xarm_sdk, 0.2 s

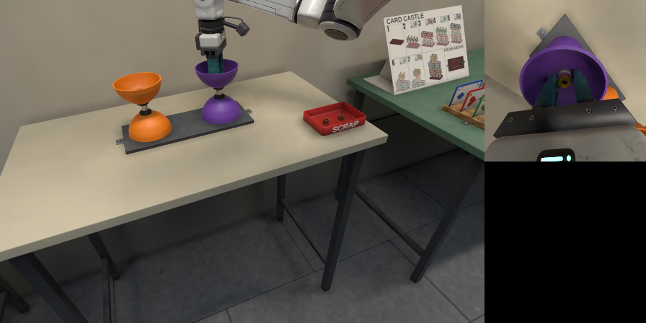R 820 115 139, 0 0 -100, -85 53 0, 33. Base. Camera 20 346 461, 74 -27 -61, -38 -92 -5
arm.set_servo_cartesian([819.7, 115.3, 138.9, 179.9, 0.0, -122.2])
arm.set_gripper_position(294)
base.move(0.0, 0.0, 0.0)

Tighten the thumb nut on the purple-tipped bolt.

arm.set_servo_cartesian([819.7, 115.2, 138.8, 179.9, 0.0, -104.7])
